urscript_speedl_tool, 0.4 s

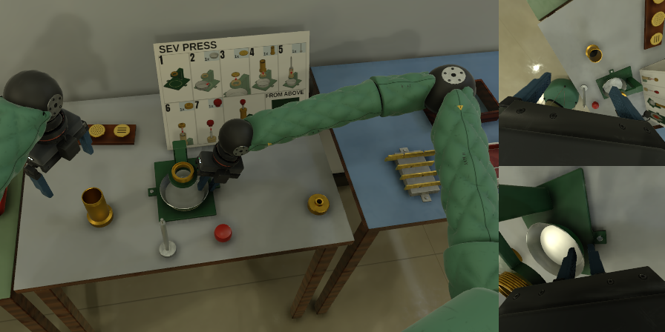R -49 1056 655, -35 93 -8, 91 36 19, 22. L -314 787 517, 0 100 0, 48 0 88, 110. Camera 1085, 5 82 56, 100 -6 0

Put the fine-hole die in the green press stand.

speedl(in_tool([0.000, 0.000, -0.018, 0.00, 0.00, 0.00]), a=5) # right
rq_move(203) # right
speedl(in_tool([0.000, 0.001, 0.000, 0.00, 0.00, 0.00]), a=5) # left
rq_move(0) # left
